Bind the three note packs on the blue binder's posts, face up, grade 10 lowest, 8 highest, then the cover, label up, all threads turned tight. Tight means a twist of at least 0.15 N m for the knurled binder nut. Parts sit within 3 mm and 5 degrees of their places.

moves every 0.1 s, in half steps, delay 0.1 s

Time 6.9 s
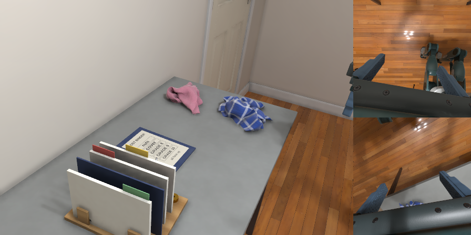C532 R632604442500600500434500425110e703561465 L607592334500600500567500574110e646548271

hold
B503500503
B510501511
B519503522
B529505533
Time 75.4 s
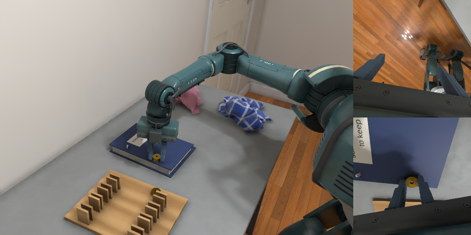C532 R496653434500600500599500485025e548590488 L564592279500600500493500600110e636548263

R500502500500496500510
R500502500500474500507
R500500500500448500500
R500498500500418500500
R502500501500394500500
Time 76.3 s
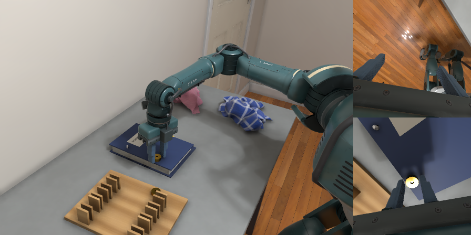C532 R496653434500600500555500583032e548592489 L564592279500600500493500600110e636548263

R500500500499378502500
R500498500499378502500
R501500503500380500500
R501500503500380500500
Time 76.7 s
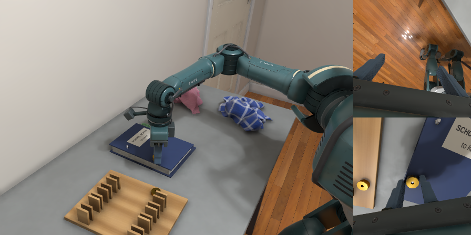C532 R496653435500600500469500595032e548592489 L564592279500600500493500600110e636548263

R499500502500380500500e500498500
R497500501500380500500
R498500499500380500500
R500502500500380500500
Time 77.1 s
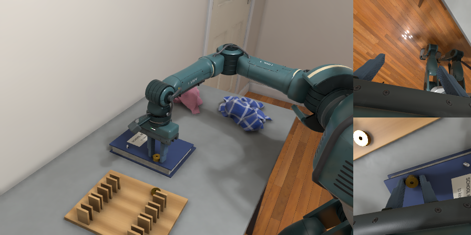C532 R496653435500600500407500536032e548592489 L564592279500600500493500600110e636548263

R500500500500380500500
R497500501500380500500e499494497
R498500499500380500500
R498498499499380502500
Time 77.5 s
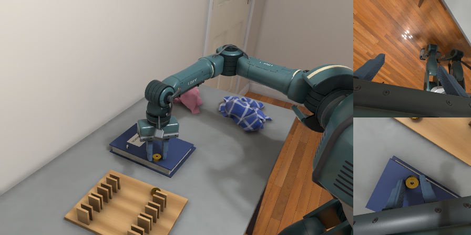C532 R495653435500600500413500450032e548592488 L564593279500600500493500600110e636549264

R498498499500378500500
R500500500500378500500
R499502497500380500500e500498500
R501502498500384500500
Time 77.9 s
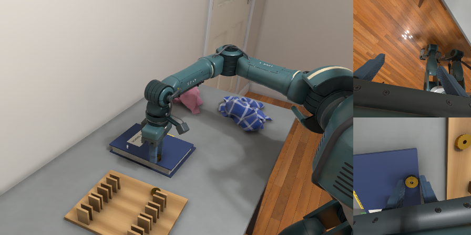C532 R495653435500600500485500401032e548592489 L564592279500600500493500600110e636548264

R501500498500404500500
R500500500500436500490
R499500502500488500500
R499500502500538500500
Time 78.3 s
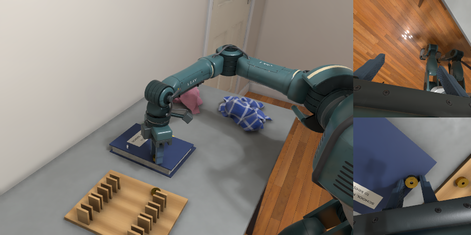C532 R495653434500600500543500410028e548592488 L564592279500600500493500600110e636548263

R500500500500582500500
R500500500500608500500e502494501
R502500501500618500496
R502500501500620500500
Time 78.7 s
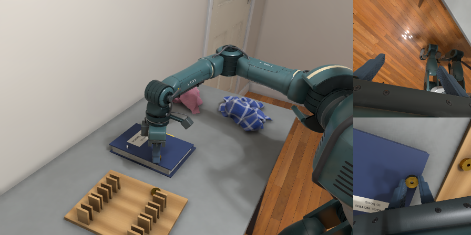C532 R495653435500600500481500402025e548592489 L564592279500600500493500600110e636548263

R502500501500620500500
R502500501498620499500
R503500499498620499500e502496501
R501500498500620500500
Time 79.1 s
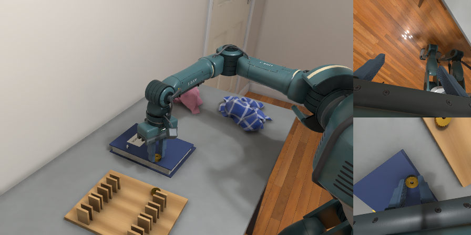C532 R496653435500600500407500463025e549592489 L564592279500600500493500600110e636548263

R501500498501620498500
R501500498500620500500
R501500498500622500500
R501500498500622500500e502494501
